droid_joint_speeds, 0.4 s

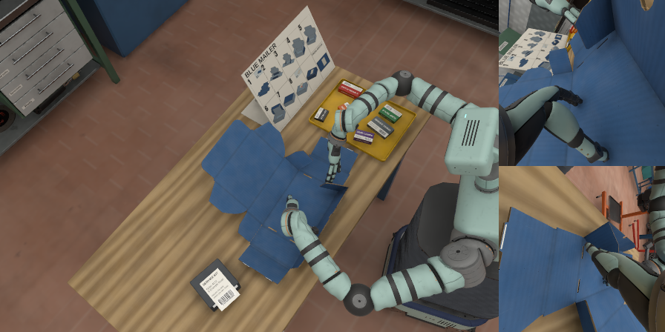R joints 95 51 -60 96 112 -82 -38, 599 -58 57, 53 -9 -84, -37 87 -32, 26, tips 47 87 62, 23 120 82, 3 130 84. L joints 78 55 -45 81 113 -75 -21, 656 164 12, 17 2 -99, -28 96 -3, 81, tips 13 12 102, 17 -84 105, 4 -90 105. Torso joints 106. Base. Camera 462 708 1423, 25 -42 -87, -93 -34 -10

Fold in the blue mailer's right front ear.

[0.04, -0.23, 0.01, -0.17, -0.02, -0.05, -0.36, 0.69, 0.000, 0.000, 0.000, 0.000, 0.000, 0.000, 0.002, -0.008, 0.003, 0.00, 0.00, 0.00, 0.00, 0.00, 0.00, 0.00, 0.11, 0.001, -0.003, 0.000, 0.000, 0.000, 0.000, 0.000, 0.000, 0.000, 0.000, 0.000, 0.000, 0.000]
